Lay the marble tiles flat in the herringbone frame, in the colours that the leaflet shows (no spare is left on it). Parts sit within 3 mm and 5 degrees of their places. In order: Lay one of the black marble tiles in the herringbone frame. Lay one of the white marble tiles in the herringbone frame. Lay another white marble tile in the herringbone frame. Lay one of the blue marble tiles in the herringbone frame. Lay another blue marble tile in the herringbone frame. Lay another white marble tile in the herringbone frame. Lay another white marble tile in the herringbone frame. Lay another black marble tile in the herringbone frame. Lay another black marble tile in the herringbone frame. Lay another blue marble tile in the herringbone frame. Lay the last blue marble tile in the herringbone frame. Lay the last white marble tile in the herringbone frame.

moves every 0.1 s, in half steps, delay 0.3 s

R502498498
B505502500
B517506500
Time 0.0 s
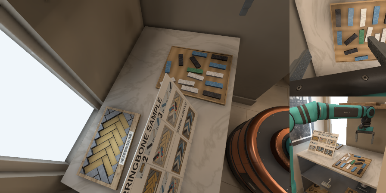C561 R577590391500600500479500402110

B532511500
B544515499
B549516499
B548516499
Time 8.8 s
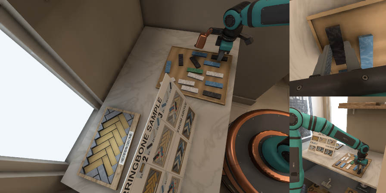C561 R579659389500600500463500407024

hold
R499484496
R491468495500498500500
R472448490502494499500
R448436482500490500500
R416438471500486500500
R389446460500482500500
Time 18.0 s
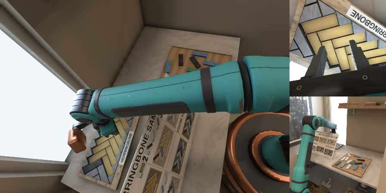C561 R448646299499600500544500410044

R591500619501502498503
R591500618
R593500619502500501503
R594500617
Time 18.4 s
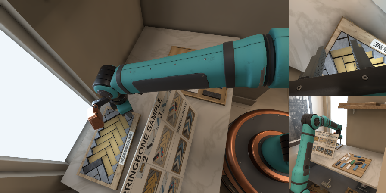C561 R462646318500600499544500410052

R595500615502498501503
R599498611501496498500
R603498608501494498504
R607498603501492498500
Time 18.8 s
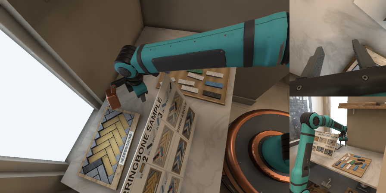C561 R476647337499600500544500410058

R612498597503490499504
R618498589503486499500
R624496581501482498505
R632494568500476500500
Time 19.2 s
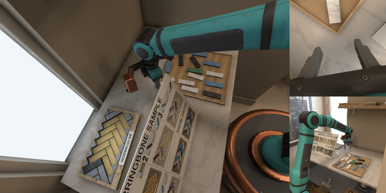C561 R493647354500600500547500412066

R638494554500470500504
R644492536500464500500
R647492521503460500505
R647494507501456498500
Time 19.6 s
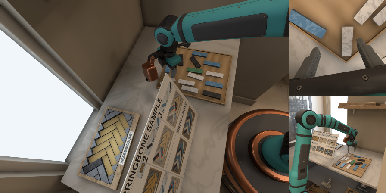C561 R513647366499600499557500418075

R648496495501454499504
R648500487501452499500
R646506478501452499504
R634512475502454499500
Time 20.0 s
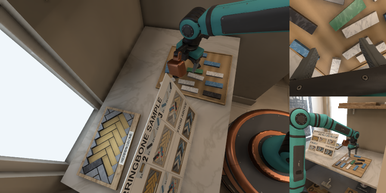C561 R536646369499600500575500434084

R618520471501458497500
R593530476501466497500
R568536479499476498500
R540534486499486498500
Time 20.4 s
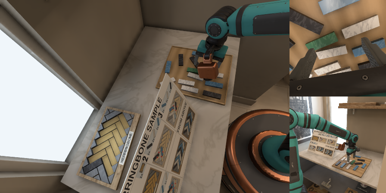C561 R558648366499600500589501454088

R522526491
hold
R506506498
hold
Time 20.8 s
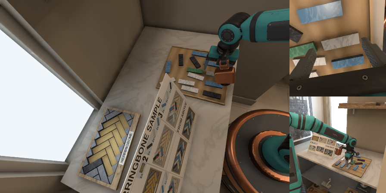C561 R566653363500600500593500464088

hold
hold
hold
hold
R500498496
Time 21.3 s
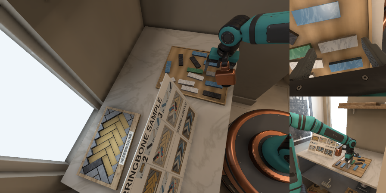C561 R567655363500600500593500464088

hold
R500498496
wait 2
R500510496
R500520496
R500524496
R501522497
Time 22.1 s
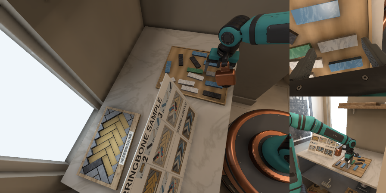C561 R566655363500600500593500464088

hold
hold
hold
R501498497501498502460
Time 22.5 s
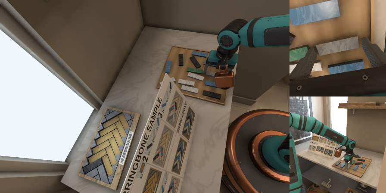C561 R566658362500600500593500464088

R501498497501498502460
R501498497500500500460
R501498497500500500490
R500498500500500500490
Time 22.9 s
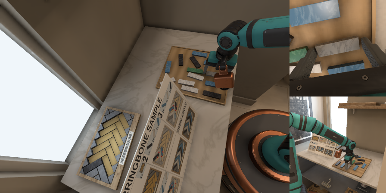C561 R566659362500600500594500465080

R500498500500500500490
hold
hold
R501498497
hold
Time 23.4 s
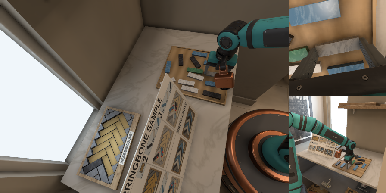C561 R566659362500600500594500465080

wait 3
R499484498
R496470500500502500500
R479448506502508499500
R457434510502516499500
R423434517500528500500
R394444522500538500500
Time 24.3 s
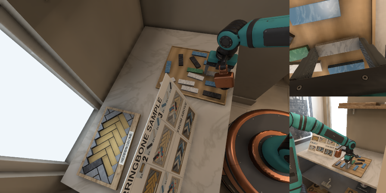C561 R566657362500600500593500464080

R375462525501544502500
R364478521501548502500
R360490514501548502500
R358496508500548503500
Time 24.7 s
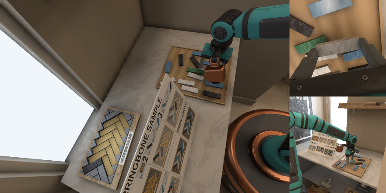C561 R553647365501600500587499450080

R357502499500546503500
R357502489500542503500
R359504475501538501500
R361502460502534501500
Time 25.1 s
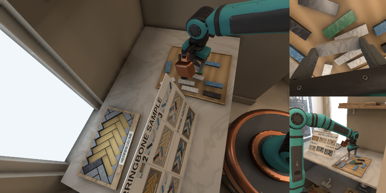C561 R531646368501600500571500429080

R367502444500530503500
R374500430499526502500
R383498415499522502500
R390496406499516502500
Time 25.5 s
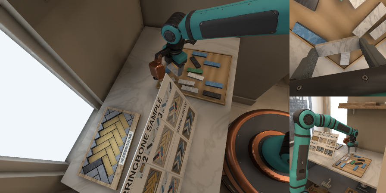C561 R509647364501600500554500416080

R396494396499512502500
R403494390499508502500
R409492384499506502500
R417494380
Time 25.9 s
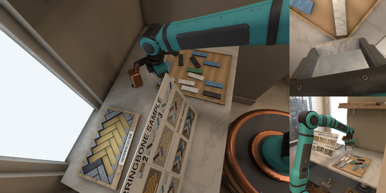C561 R490647352501600500544500410080

R419492378
R424490376
R425492373
R428492372500498500500
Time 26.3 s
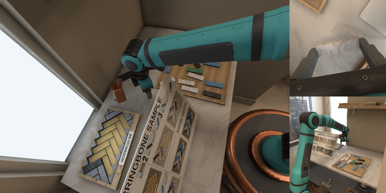C561 R475646334500600500541500409080

R430492371
R432492371500496500500
R435494372
R435494372499496502500
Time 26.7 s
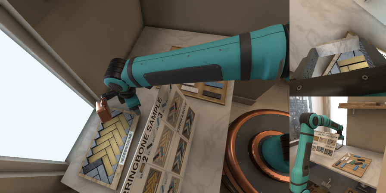C561 R463645314500600500541500409080

R437498370499496502500
R437502369499494502500
R438504369
R439510373497494501500
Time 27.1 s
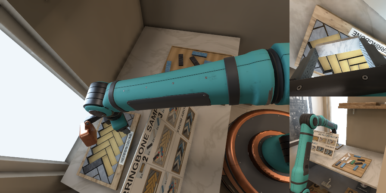C561 R453644294500600501543501410080

R445514381497494501500
R452522395
R464528416500496500500
R473532439
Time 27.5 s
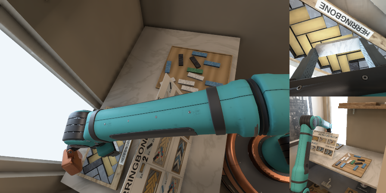C561 R442646273500600501545500411080

R484530462
R491524482
hold
hold
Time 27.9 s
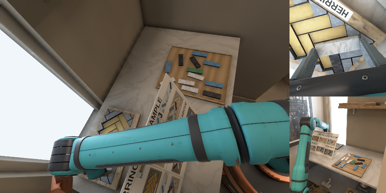C561 R436650260500600501547500412080

hold
hold
hold
hold
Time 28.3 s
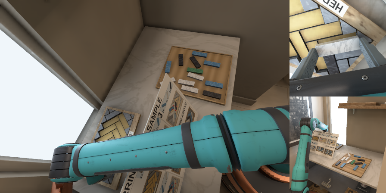C561 R435653258500600501547500412080

R503496504
hold
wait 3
R504506502
R504512502
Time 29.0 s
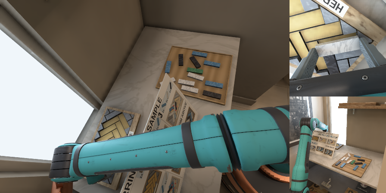C561 R435653259500600501547500412080

R504518502
R502516501
R502510501
hold
hold
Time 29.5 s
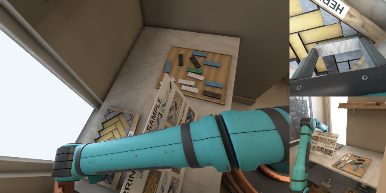C561 R436656259500600501547500412080

hold
R502498501500500500510
R502498501500500500508
hold
hold
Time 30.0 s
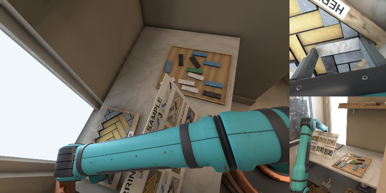C561 R436657259500600501547500412080

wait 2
R502482505
R507468513499500502497
R517452536
R531444562500500500494
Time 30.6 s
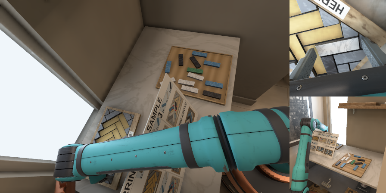C561 R436657259500600500547500412088

R541450592500500500500
R552462614500500500497
R556476628
R562488633500500500496
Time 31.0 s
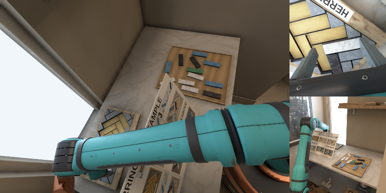C561 R438650265500600500547500412081

R563494636
R565498636501500498496
R565500635
R564502635500500500496
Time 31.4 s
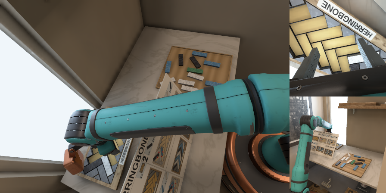C561 R447647284500600500547500412074

R565504635500502500500
R566502634502502501495
R570502631
R574500628503502499494
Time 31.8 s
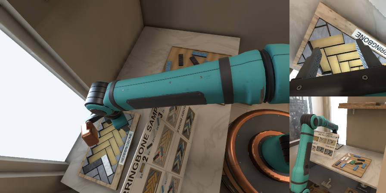C561 R457647306500600500547500412066

R581496625501504498500
R588494621500506500494
R597494612500508500500
R607492602502508501493
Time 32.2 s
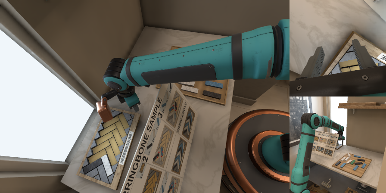C561 R468648327500600500546500411055

R616490589503510499500
R622494579503512499495
R618502564501512498500
R608514553501510498500
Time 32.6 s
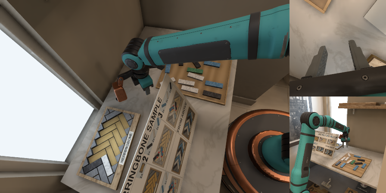C561 R483647344499600499543500410042

R583528535501508498500
R560538522
R535536510500504500500
R519528505
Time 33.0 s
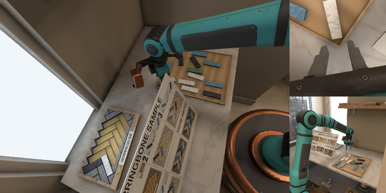C561 R501648355500600500537500407037

R508516501
hold
hold
hold
